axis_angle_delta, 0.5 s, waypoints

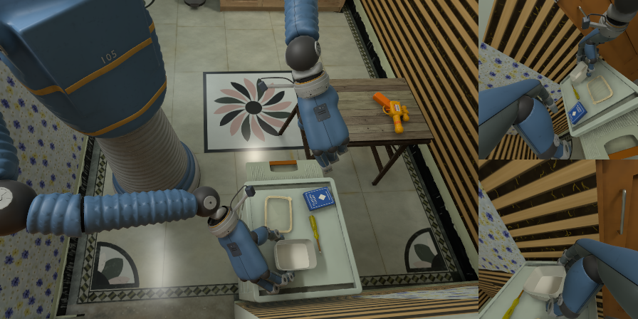R 945 -67 984, 49 53 -69, 73 -68 0, 77, tips 27 21 198, 41 125 200, 10 123 199, -19 69 90. L 839 230 1129, 22 29 -93, -83 56 -2, 58, tips 27 -17 198, 27 -132 200, 11 -70 120, -18 -64 106. Camera 884 -264 1835, -27 38 -89, 76 65 5

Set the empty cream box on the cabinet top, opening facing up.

right position: 0.0 0.0 -0.3; rotation: -1.00 -0.04 -0.03 0.3; gripper: 6.2; thumb: 0.1 2.7 -0.4; index: -0.1 -1.4 -0.2; middle: 0.1 -1.4 -0.3; ring: 0.0 0.0 0.0
left position: -0.3 0.3 0.2; rotation: 0.25 0.87 0.43 1.1; thumb: 0.0 0.0 0.0; index: 0.0 0.0 0.0; middle: 0.0 0.1 0.1; ring: 0.0 0.0 0.0
